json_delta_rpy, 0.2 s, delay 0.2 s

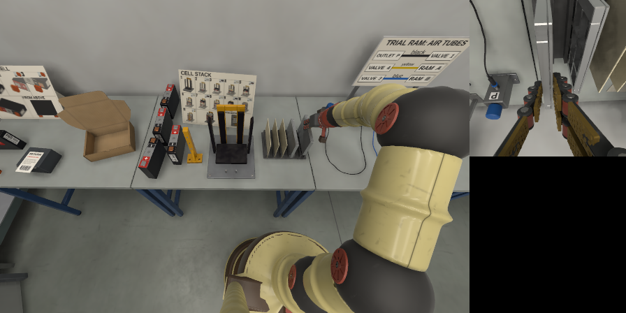R 702 -56 168, 53 8 -85, -15 99 0, 15. Base. Camera 46 203 895, 49 9 -87, 17 -98 0

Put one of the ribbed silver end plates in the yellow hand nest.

{"arm": {"position": {"x": -11.1, "y": -9.4, "z": 35.6}, "rotation": {"roll": 2.5, "pitch": -1.2, "yaw": -7.2}, "grip": 0.00}}
